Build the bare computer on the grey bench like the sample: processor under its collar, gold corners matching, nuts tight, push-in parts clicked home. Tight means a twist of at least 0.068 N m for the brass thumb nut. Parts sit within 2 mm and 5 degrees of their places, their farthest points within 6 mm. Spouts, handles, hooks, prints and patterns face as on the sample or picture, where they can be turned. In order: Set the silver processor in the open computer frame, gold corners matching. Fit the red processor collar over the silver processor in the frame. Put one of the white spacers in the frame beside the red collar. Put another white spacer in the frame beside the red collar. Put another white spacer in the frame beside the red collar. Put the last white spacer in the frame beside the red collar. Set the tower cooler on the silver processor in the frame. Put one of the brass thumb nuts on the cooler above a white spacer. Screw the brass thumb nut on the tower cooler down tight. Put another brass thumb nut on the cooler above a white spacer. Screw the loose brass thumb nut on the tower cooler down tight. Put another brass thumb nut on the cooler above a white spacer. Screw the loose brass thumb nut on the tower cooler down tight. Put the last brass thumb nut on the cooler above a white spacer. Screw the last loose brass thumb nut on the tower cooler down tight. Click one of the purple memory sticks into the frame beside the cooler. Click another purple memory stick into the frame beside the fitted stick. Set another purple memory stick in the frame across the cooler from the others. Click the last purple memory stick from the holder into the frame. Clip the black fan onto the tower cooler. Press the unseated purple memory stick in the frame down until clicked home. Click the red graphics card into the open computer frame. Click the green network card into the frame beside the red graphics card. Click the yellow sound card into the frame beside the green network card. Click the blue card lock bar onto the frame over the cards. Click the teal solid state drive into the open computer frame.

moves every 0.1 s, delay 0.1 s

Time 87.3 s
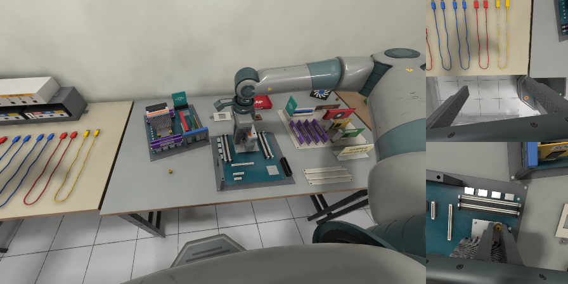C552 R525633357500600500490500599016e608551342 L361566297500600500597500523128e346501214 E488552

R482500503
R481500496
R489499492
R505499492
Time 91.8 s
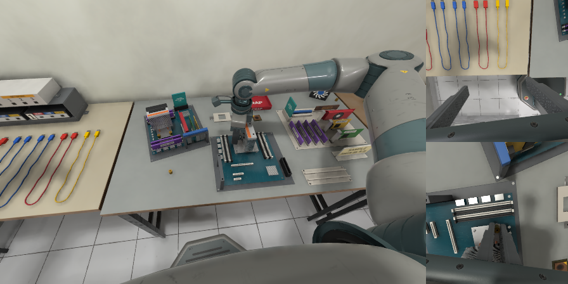C552 R523634356500600500523500597012e606553343 L361567297500600500597500523128e345502214 E488552

hold
hold
hold
hold
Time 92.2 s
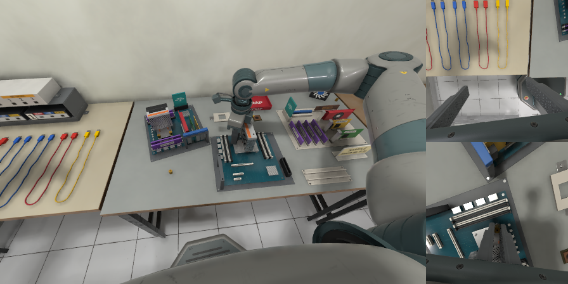C552 R523634356500600500537500593012e606553343 L361567297500600500597500523128e346502214 E488552

hold
R501499500501500500510
R501499500501500500504
hold
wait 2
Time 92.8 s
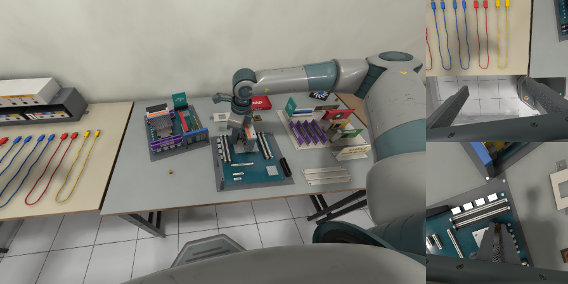C552 R523634357500600500538500593016e606553343 L361567297500600500597500523128e346502214 E488552

hold
R501500498500493500500
R501500499500480500500
R501500499500468500500
R500499499500460500500
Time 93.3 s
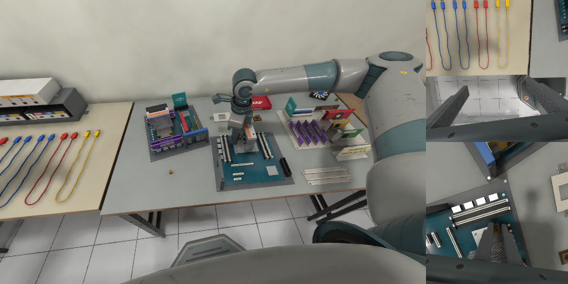C552 R523634357500600500527500596016e606553343 L361567297500600500597500523128e346502214 E488552

R502499498500465500500e501495500
R506499497500477500500
R509499499
R509499504
